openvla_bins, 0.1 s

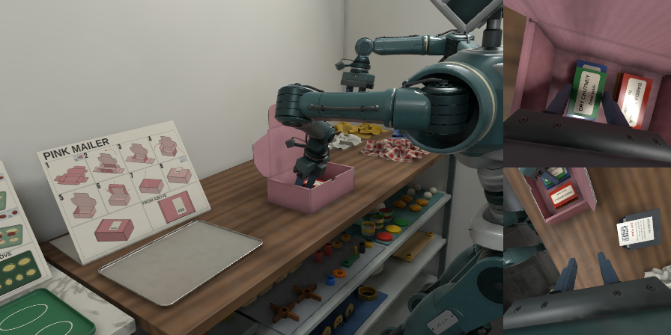R 354 -211 1577, -16 97 17, -59 -23 77, 39. L 162 70 1414, -21 83 52, 68 -27 69, 56. Base. Camera 1340, -4 -95 -32

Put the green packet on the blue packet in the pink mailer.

114 128 122 129 122 125 84 128 126 127 128 128 128 157 128 128 128
